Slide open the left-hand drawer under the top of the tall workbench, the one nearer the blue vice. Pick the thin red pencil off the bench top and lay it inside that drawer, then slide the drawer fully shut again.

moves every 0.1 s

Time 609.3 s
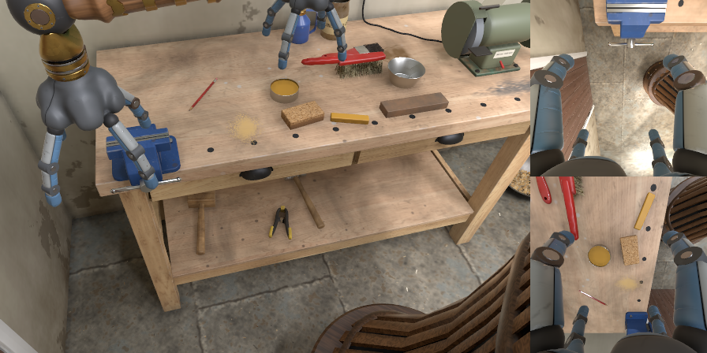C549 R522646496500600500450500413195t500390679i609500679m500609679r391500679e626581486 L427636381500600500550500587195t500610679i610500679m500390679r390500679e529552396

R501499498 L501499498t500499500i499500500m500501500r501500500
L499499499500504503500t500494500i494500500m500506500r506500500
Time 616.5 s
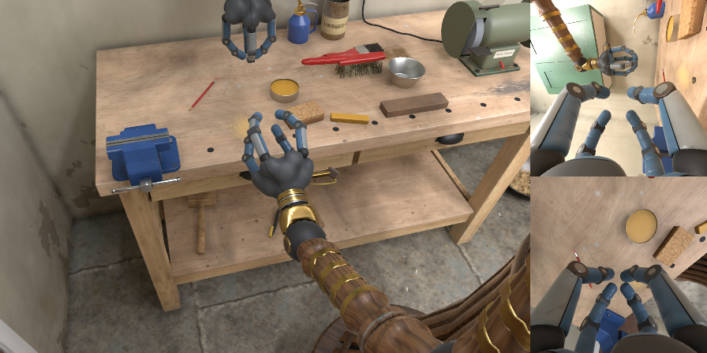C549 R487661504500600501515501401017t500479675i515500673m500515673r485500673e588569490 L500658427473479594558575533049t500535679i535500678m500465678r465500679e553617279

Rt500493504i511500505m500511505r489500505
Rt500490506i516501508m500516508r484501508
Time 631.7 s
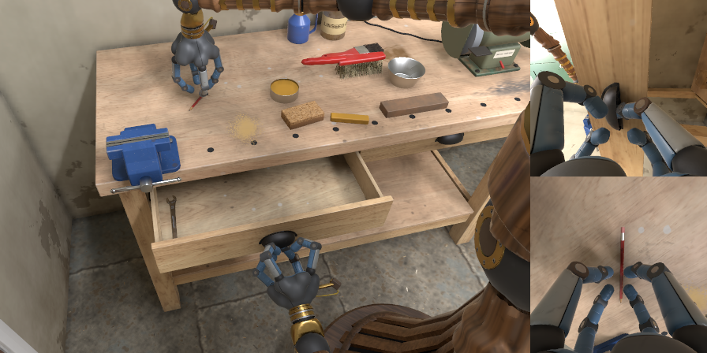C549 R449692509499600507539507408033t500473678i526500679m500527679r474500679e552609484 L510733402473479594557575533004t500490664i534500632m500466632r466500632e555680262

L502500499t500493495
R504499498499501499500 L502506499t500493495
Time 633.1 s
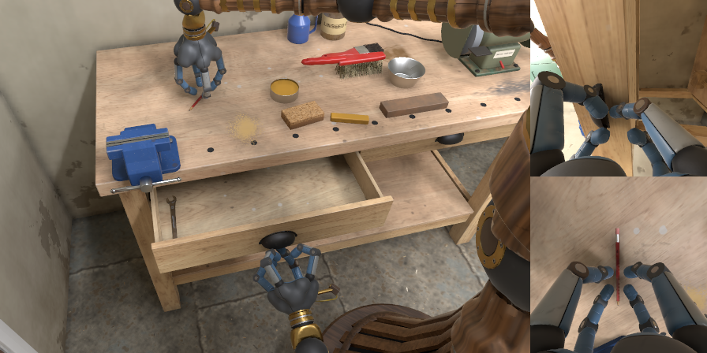C549 R451694509501600505538505408033t500473678i526500679m500527679r474500679e552610483 L510741402473479594557575533005t500491665i534500632m500466632r466500632e555681267

Lt500497497
Lt500499499
Lt500501502
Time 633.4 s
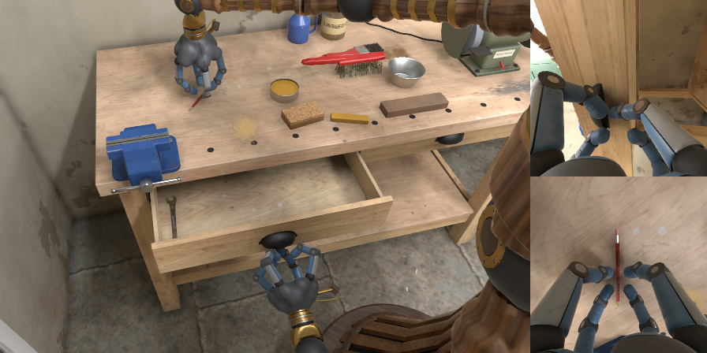C549 R451694509501600505538505408033t500473678i526500679m500527679r474500679e552610483 L510741402473479594557575533003t500489663i534500632m500466632r466500632e555681267

R500500499 Lt500502503
R500501499 Lt500502502
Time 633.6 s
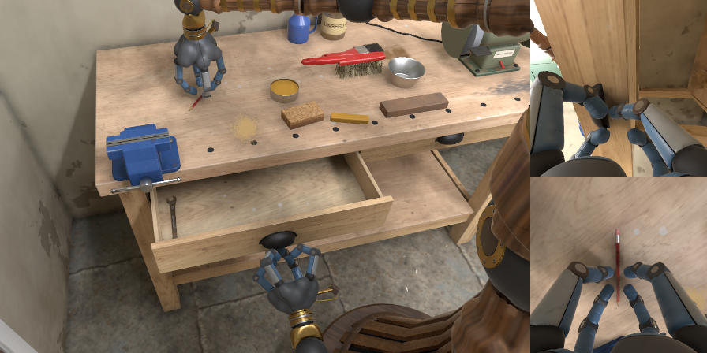C549 R451694509501600505538505408033t500473678i526500679m500527679r474500679e552610483 L510741402473479594557575533004t500490664i534500632m500466632r466500632e555681267

R500502499
R501502499 Lt500501499
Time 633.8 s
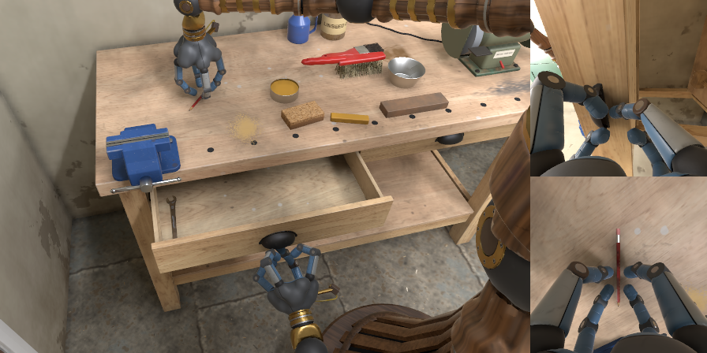C549 R451695509501600505538505408033t500473678i526500679m500527679r474500679e552610483 L510741402473479594557575533004t500490665i534500632m500466632r466500632e555681267

R501503499 Lt500502499
R501504500 Lt500501499
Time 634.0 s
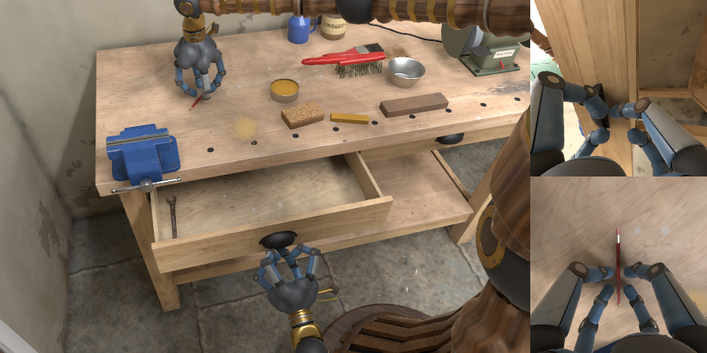C549 R451696509501600505538505408033t500473678i526500679m500527679r474500679e552611482 L510741402473479594557575533005t500491664i534500632m500466632r466500632e555681267

R501504500 Lt500500501
R501504499
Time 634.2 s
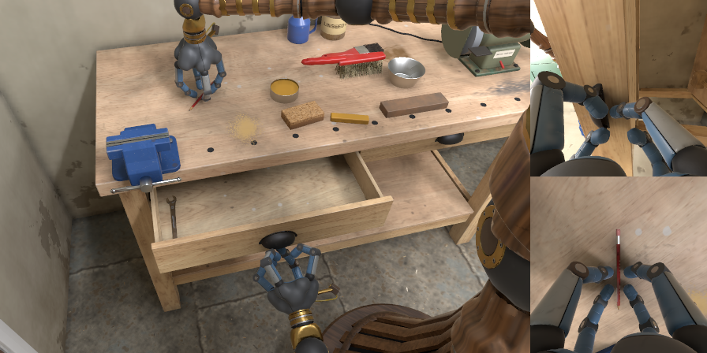C549 R451697510501600505538504408033t500473678i526500679m500527679r474500679e551611482 L510741402473479594557575533005t500491664i534500632m500466632r466500632e555681267

R501504498
R501504499 Lt500499501
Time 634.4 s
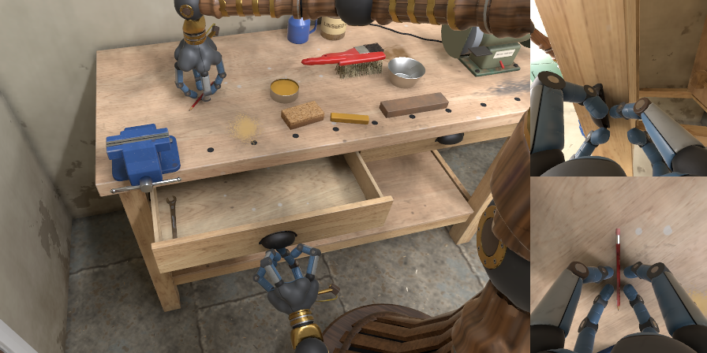C549 R451698509501600505538504408033t500473678i526500679m501526678r474500678e551611482 L510741402473479594557575533005t500491665i534500632m500466632r466500632e555681267

R501499499
Lt500500501
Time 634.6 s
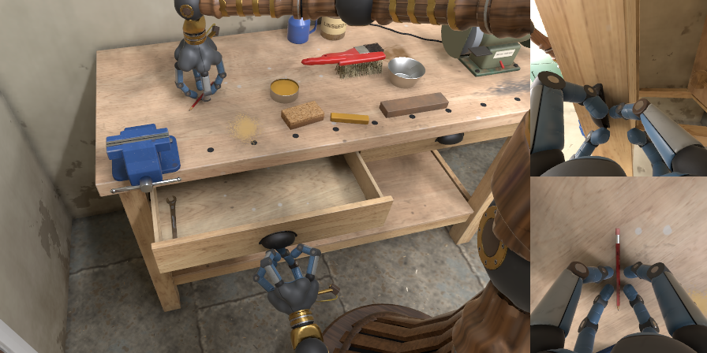C549 R451698509501600505538504408033t500473678i526500679m500526678r474500679e551611482 L510741402473479594557575533004t500490665i534500632m500466632r466500632e555681267

Lt500501499
Lt500503500
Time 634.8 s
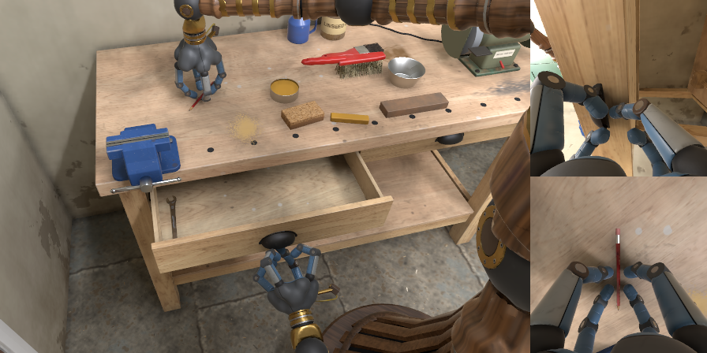C549 R451698509501600505538504408033t500473678i526500679m500526678r474500679e551611482 L510741402473479594557575533004t500490664i534500632m500466632r466500632e555681267

Lt500503500
Lt500500499
Ri499500500r501500500 Lt500499500
Rt500504500i495500500m500496500r504500500 Lt500499501
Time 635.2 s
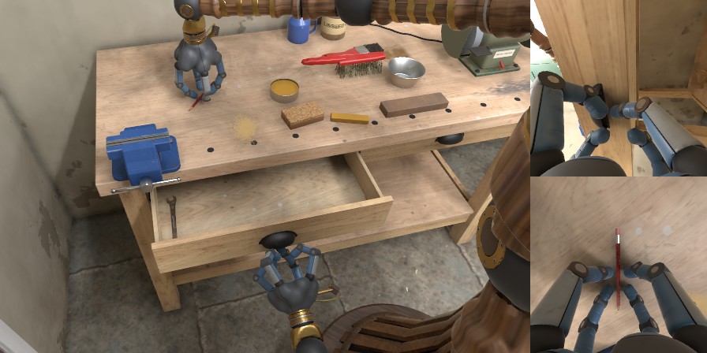C549 R451697509501600505538504408033t500473678i526500679m500526678r474500679e551611482 L510741402473479594557575533005t500491664i534500632m500466632r466500632e555681267

R501500500
R501501500t500504500i495500500m500496500r505500500
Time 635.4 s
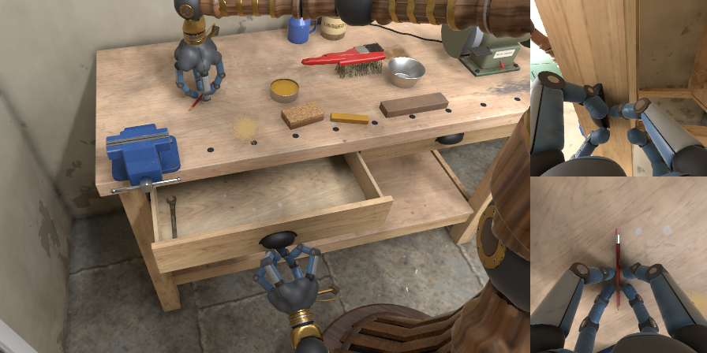C549 R451698509501600505538504408027t500476678i523500679m500524678r476500679e551611482 L510741402473479594557575533005t500491665i534500632m500466632r466500632e555681267

Rt500504500i495500500m500496500r505500500 Lt500499499
Rt500504500i495500500m500496500r504500500 Lt500498498
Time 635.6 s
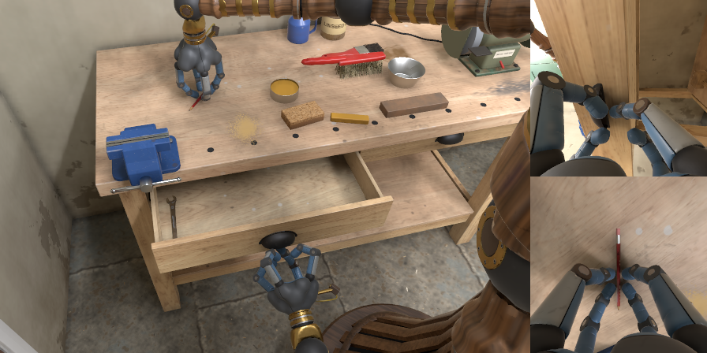C549 R451698509501600505538504408024t500478678i521500679m500522678r478500679e551611482 L510741402473479594557575533005t500491665i534500632m500466632r466500632e555681267

Rt500504500i495500500m500496500r504500500 Lt500499499
Rt500504501i495500500m500496501r504500501 Lt500501501
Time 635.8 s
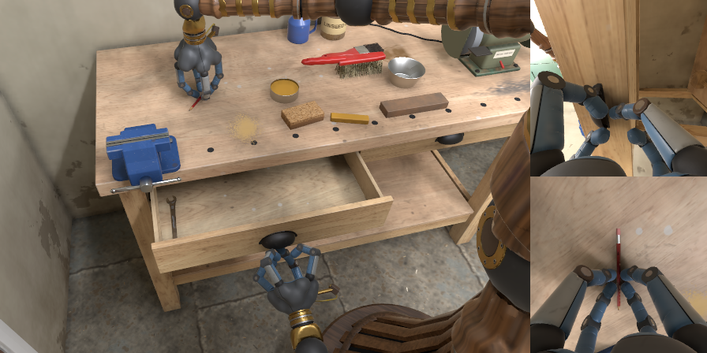C549 R451698509501600505538504408018t500481678i518500679m500519678r482500678e551611482 L510741402473479594557575533003t500489663i534500632m500466632r466500632e555681267

Rt500504501i495500500m500496501r504500501
Rt500505500i494500500m500496500r505500500
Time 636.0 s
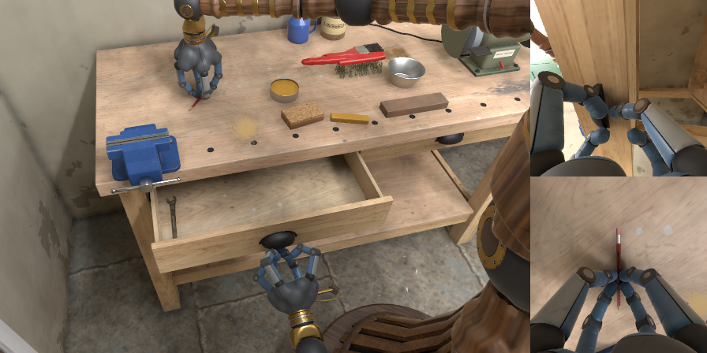C549 R451697509501600505538505408014t500483679i515500679m501517679r484500679e551611482 L510741402473479594557575533004t500490664i534500632m500466632r466500632e555681267

Rt500506500i494500500m499495500r506500500 Lt500501501
Rt500506500m500495500r506500500
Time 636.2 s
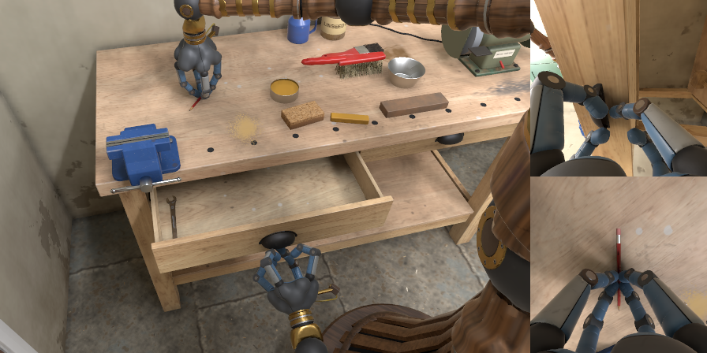C549 R451697509501600505538505408008t500487680i512500680m500514679r487500679e551611482 L510741402473479594557575533005t500491665i534500632m500466632r466500632e555681267

Rt500501500i499500499m500494500r500500499
Rt500504497i493500496m500495497r505500497 Lt500499499
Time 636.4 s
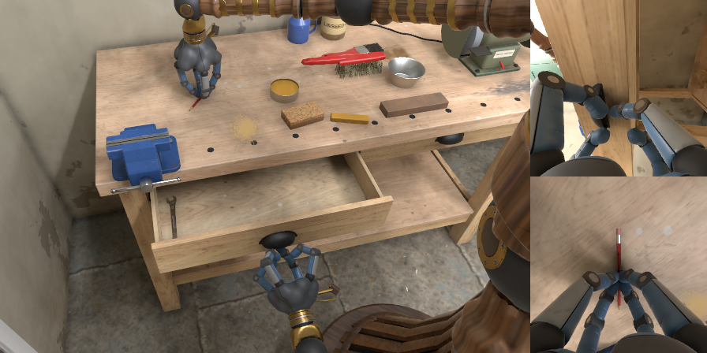C549 R451697509501600505538505408005t500488680i512500681m500513680r487500680e551611482 L510741402473479594557575533005t500491665i534500632m500466632r466500632e555681267

R502499499t500507495i488500493m500492494r510500494 Lt500498497
R501494500t500507496i489500494m500493495 Lt500499499
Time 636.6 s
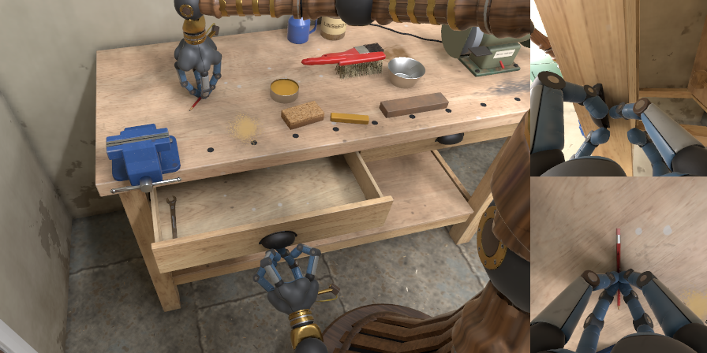C549 R451697509501600505538505408003t500489679i511500679m500512679r488500679e551611482 L510741402473479594557575533004t500490663i534500632m500466632r466500632e555682267

R501488499 Lt500501501
R501483499t500506497i489500494m500491495r510499495 Lt500502502
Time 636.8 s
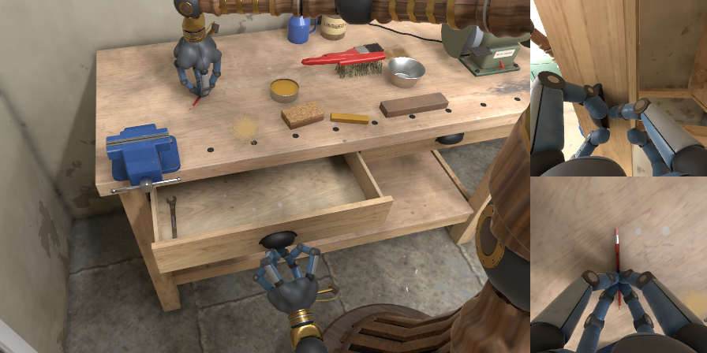C549 R451695509501600505538505408002t500490679i510500679m500512679r489501679e552611483 L510741402473479594557575533004t500490664i534500632m500466632r466500632e555682267

R502484499t500499500i499500499m500501500r500499500 Lt500501502
R502487499t500503498i494500496m500495497r506499497
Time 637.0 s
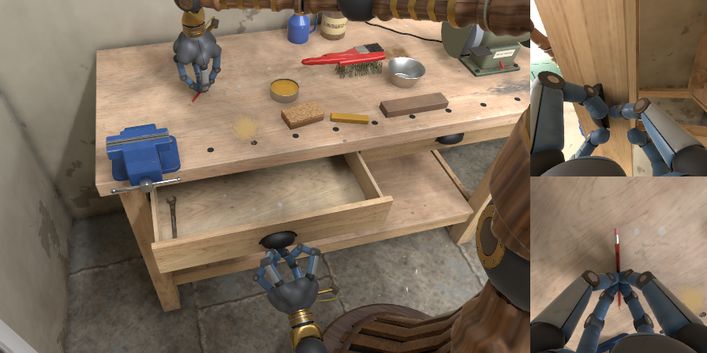C549 R451691510501600506538505408003t500489679i510500679m500512679r488501679e553609484 L510741402473479594557575533005t500491664i534500632m500466632r466500632e555681267

R501492499t500507496i488500493m500489494r511499493 Lt500500501
R500496499t500511494i484500490m501484491r516500490 Lt500500498
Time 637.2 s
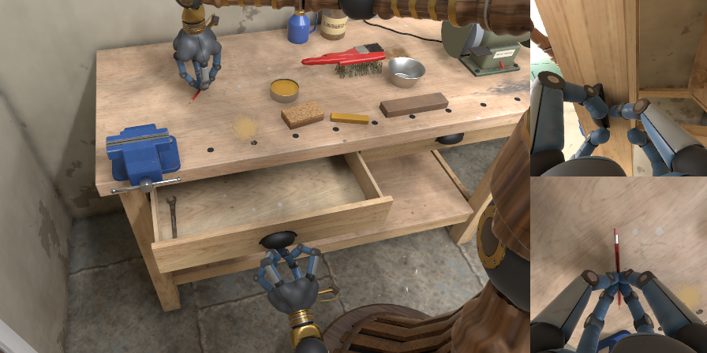C549 R451690510501600505538505408003t500489679i510500679m500512678r489500679e553609484 L510741402473479594557575533004t500490665i534500632m500466632r466500632e555681267

Rr515500491
Lt500500498
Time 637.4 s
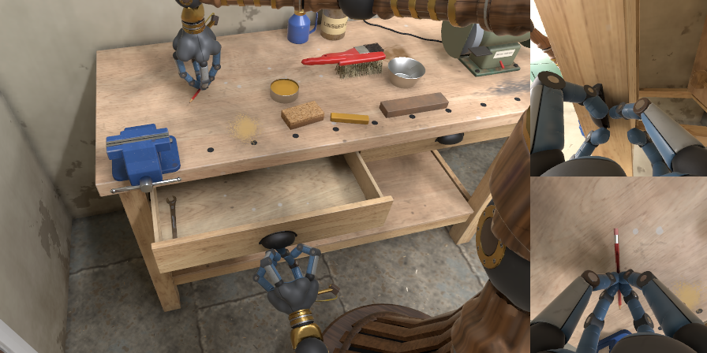C549 R451690509501600505538505408002t500490678i510500679m500512678r489500678e552609484 L510741402473479594557575533004t500490663i534500632m500466632r466500632e555681267

Lt500500501
R504496489499502499500 Lt500501502
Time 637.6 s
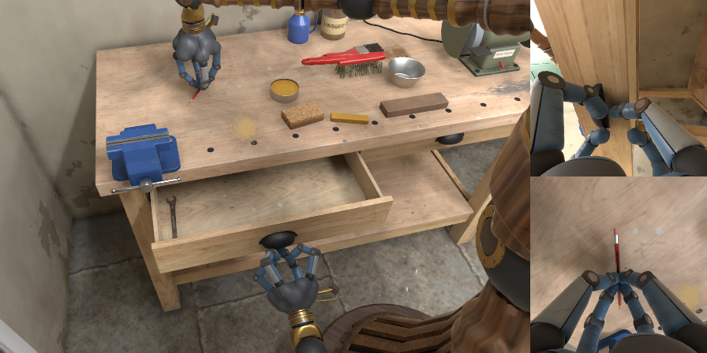C549 R451689509501600505537504407002t500490678i510500679m500512678r489500678e552609484 L510741402473479594557575533004t500490664i534500632m500466632r466500632e555681267

R507491476499506498500 Lt500501502
R510491462499510497500
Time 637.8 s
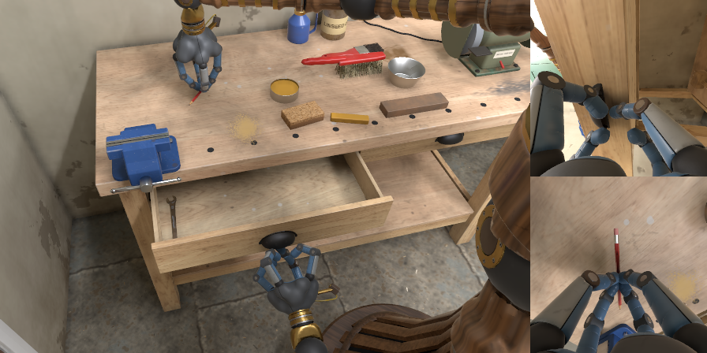C549 R453687503503600504532503405002t500490678i510500679m500512678r489500678e554609485 L510741402473479594557575533005t500491664i534500632m500466632r466500632e555681267

R515495451499513497500e509511502 Lt500500501
R518498445499515498500e512515502 Lt500499499
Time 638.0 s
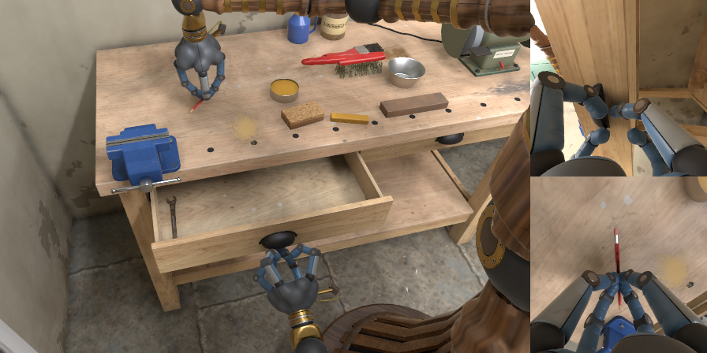C549 R456687494505600504525503403002t500490678i510500679m500512678r489500678e557612486 L510741402473479594557575533005t500491665i534500632m500466632r466500632e555681267

R518500444499516498500e510518498 Lt500498497
R518503444499516498500e508520495 Lt500499498
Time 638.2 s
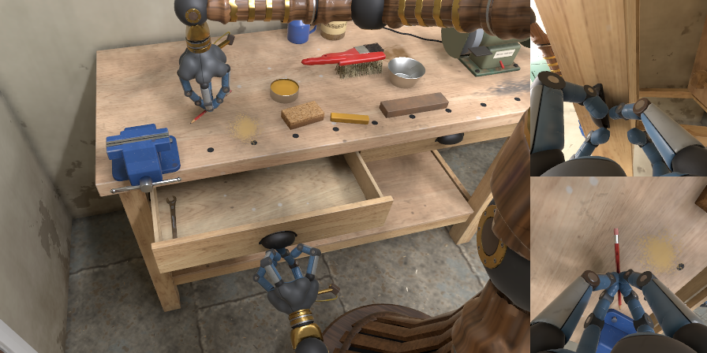C549 R461687479506600503510503400002t500490678i510500679m500512678r489500678e560616487 L510741402473479594557575533003t500489663i534500632m500466632r466500632e555681267

R519505444500516499500e506522493 Lt500501501
R519507445500516499500e506522491 Lt500502503
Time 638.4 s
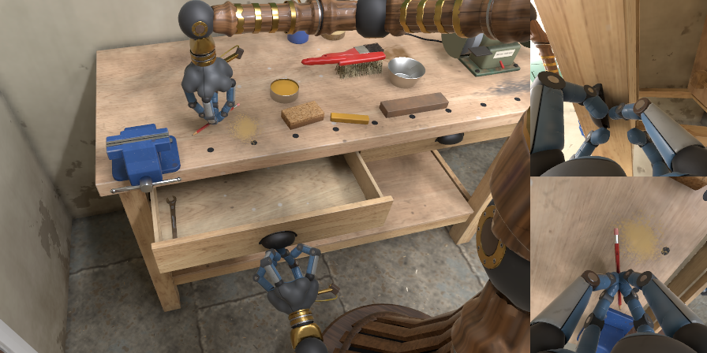C549 R465688467506600503497504400002t500490678i510500679m500512678r489500678e563621486 L510741402473479594557575533004t500490663i534500632m500466632r466500632e555681267

R519509445500516499500e504523489
R519512445500516499500e503525486
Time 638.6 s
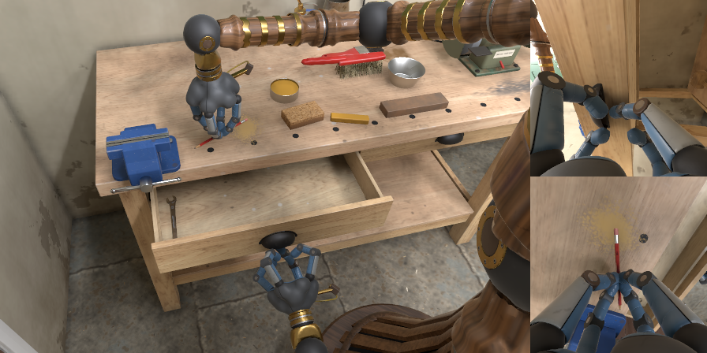C549 R469690458506600503488504401002t500490678i510500679m500512678r489500678e564626484 L510741402473479594557575533004t500490665i534500632m500466632r466500632e555681267

R519515446500515499500e503526484
R518518448500515500500e502519487 Lt500500498
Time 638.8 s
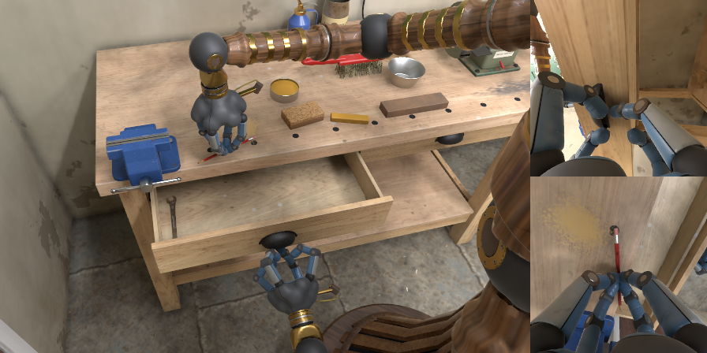C549 R474694443507600503473504404002t500490678i510500679m500512678r489500678e566632480 L510741402473479594557575533005t500491665i534500632m500466632r466500632e555681267

R518522450500515500500e502513491
R518528456500513501500e504518488 Lt500499498
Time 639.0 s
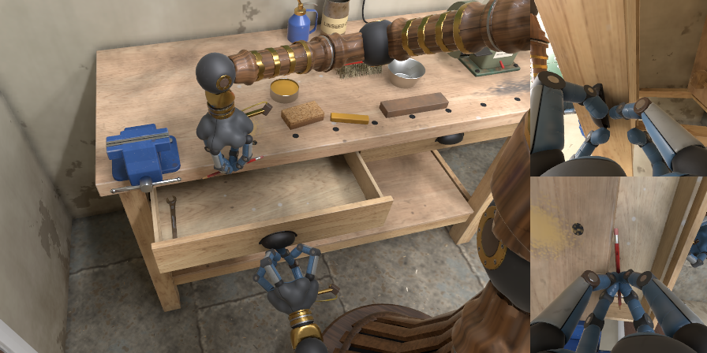C549 R478700433506600503462505407002t500490678i510500679m500512678r489500678e566635478 L510741402473479594557575533004t500490663i534500632m500466632r466500632e555681267

R516536462500511501500e508526483 Lt500500501
R512539472499508501500e508525483 Lt500501502
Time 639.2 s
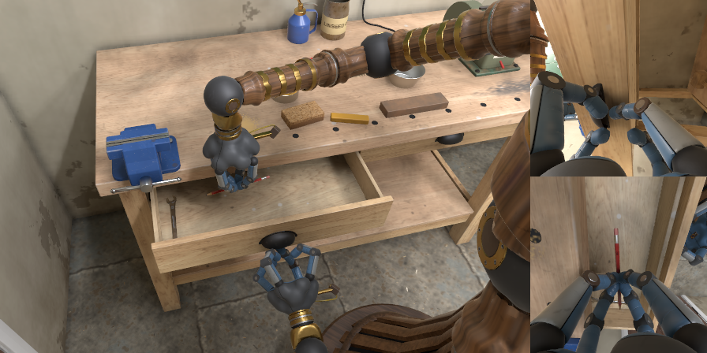C549 R482708425506600502455504411002t500490678i510500679m500512678r489500678e568641475 L510741402473479594557575533004t500490663i534500632m500466632r466500632e555681267

R507539484499505501500 Lt500501502
R504537493
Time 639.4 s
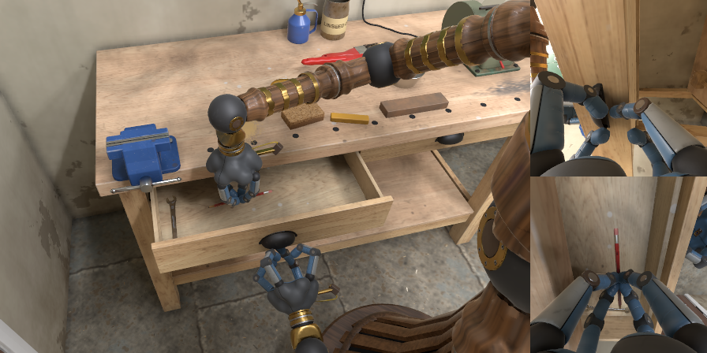C549 R482715423505600502453504412002t500490678i510500679m500512678r489500678e570646472 L510741402473479594557575533005t500491665i534500632m500466632r466500632e555682267

R503535497500501501500 Lt500500501
R502531499 Lt500499499
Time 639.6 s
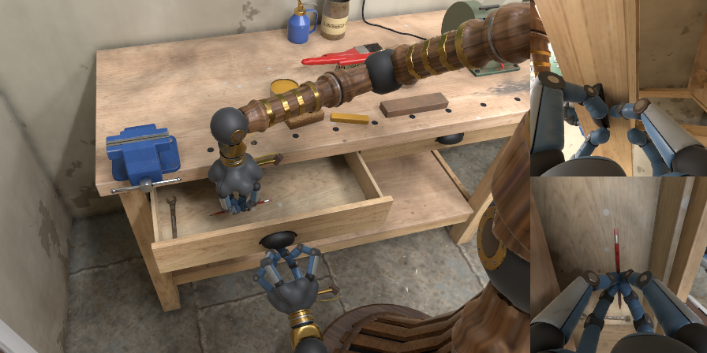C549 R483725422505600502452504413002t500490678i510500679m500512678r489500678e571649469 L510741402473479594557575533005t500491665i534500632m500466632r466500632e555682267

R502528499 Lt500498498
R501523499
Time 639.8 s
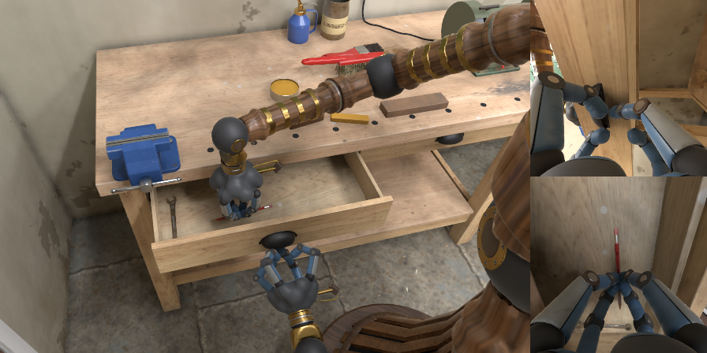C549 R483730422505600502452504412002t500490678i510500679m500512678r489500678e572651468 L510741402473479594557575533004t500490664i534500632m500466632r466500632e555682267

R501517500 Lt500501500
R500509500 Lt500502502
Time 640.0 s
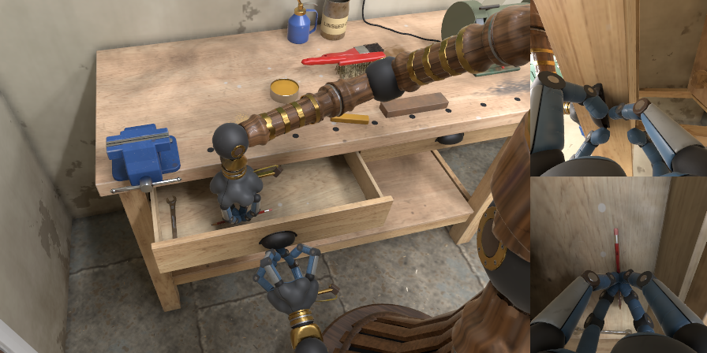C549 R483735422505600502452504412002t500490678i510500679m500512678r489500678e573652466 L510741402473479594557575533004t500490663i534500632m500466632r466500632e555682267

R501503500
hold
